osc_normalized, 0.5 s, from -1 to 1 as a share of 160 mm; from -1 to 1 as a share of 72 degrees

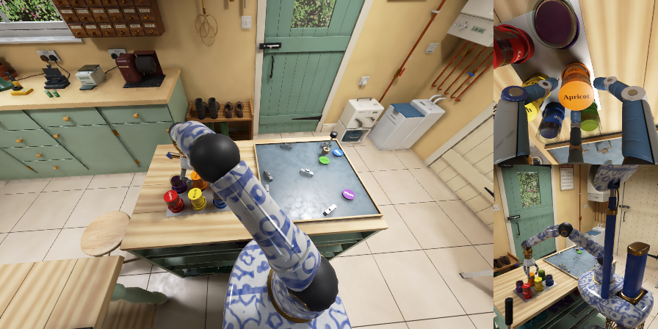R 507 339 102, 2 0 -100, 71 -70 1, 63, tips 0 -39 146, 34 19 146, -35 20 146. Base. Head -4 50. Camera 17 145 742, 64 -5 -77, -8 -100 0

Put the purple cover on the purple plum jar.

[-0.022, -0.174, 0.164, 0.001, 0.003, 0.007, 0.04, 0.000, -0.017, 0.000, 0.021, 0.014, 0.000, -0.011, 0.005, 0.000, 0.000, 0.000, 0.000, 0.000, 0.000]
